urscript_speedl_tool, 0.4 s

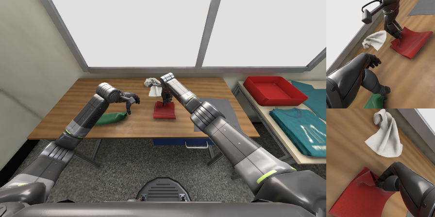R 11 571 548, 0 95 -31, -1 31 95, 0, tips 13 39 126, 17 53 126, 2 50 127, -13 47 122, -28 49 110. L -181 505 446, 1 100 0, -37 0 -93, 80, tips 15 0 124, 21 -94 125, 4 -94 125, -12 -95 122, -28 -96 107. Base. Head 0 49. Camera 1445, 0 76 65, 100 0 0

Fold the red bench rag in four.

speedl(in_tool([-0.001, -0.009, 0.013, 0.00, 0.00, 0.00]), a=5) # right
rq_move(255) # right
set_thumb([0.000, 0.000, 0.000]) # right
set_index([0.000, 0.000, 0.000]) # right
set_middle([0.000, 0.000, 0.000]) # right
set_ring([0.000, 0.000, 0.000]) # right
set_little([0.000, 0.000, 0.000]) # right
speedl(in_tool([0.000, 0.000, 0.000, 0.00, 0.00, 0.00]), a=5) # left
rq_move(44) # left
set_thumb([0.000, 0.000, 0.000]) # left
set_index([0.000, 0.000, 0.000]) # left
set_middle([0.000, 0.000, 0.000]) # left
set_ring([0.000, 0.000, 0.000]) # left
set_little([0.000, 0.000, 0.000]) # left
set_base([0.000, 0.000, 0.000])
set_head([0.00, 0.00])
